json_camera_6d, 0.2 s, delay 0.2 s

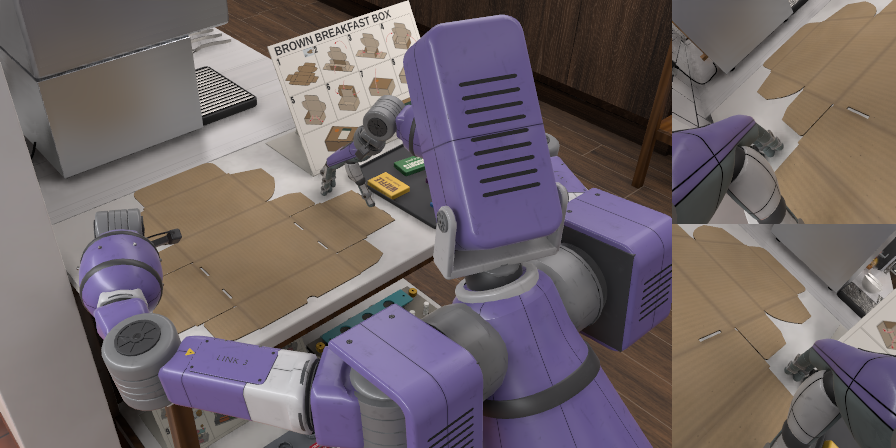R 24 -61 1571, 12 83 55, -80 -25 54, 96, tips 15 -12 123, 21 106 124, 4 105 125, -13 107 122. L -352 127 1334, 6 86 51, 40 45 -80, 96, tips 15 12 123, 21 -106 124, 4 -106 125, -13 -107 122. Base. Camera 1783, -2 -80 -60
{"right": {"position": [0.024, -0.061, 1.571], "rotation": [-0.586, 0.501, -0.637, -0.802, -0.246, 0.545], "gripper": 0.096, "thumb": [0.015, -0.012, 0.123], "index": [0.021, 0.106, 0.124], "middle": [0.004, 0.105, 0.125], "ring": [-0.013, 0.107, 0.122]}, "left": {"position": [-0.352, 0.127, 1.334], "rotation": [0.914, -0.257, 0.313, 0.400, 0.448, -0.800], "gripper": 0.096, "thumb": [0.015, 0.012, 0.123], "index": [0.021, -0.106, 0.124], "middle": [0.004, -0.106, 0.125], "ring": [-0.013, -0.107, 0.122]}, "base": [0.000, 0.000, 0.000]}

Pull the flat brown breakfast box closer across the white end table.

{"right": {"position": [0.042, -0.049, 1.555], "rotation": [-0.585, 0.500, -0.639, -0.800, -0.229, 0.554], "gripper": 0.096, "thumb": [0.015, -0.012, 0.123], "index": [0.021, 0.106, 0.124], "middle": [0.004, 0.107, 0.126], "ring": [-0.013, 0.107, 0.122]}, "left": {"position": [-0.335, 0.138, 1.318], "rotation": [0.915, -0.258, 0.311, 0.397, 0.431, -0.810], "gripper": 0.096, "thumb": [0.015, 0.012, 0.123], "index": [0.021, -0.106, 0.124], "middle": [0.004, -0.107, 0.126], "ring": [-0.013, -0.107, 0.122]}, "base": [0.000, 0.000, 0.000]}
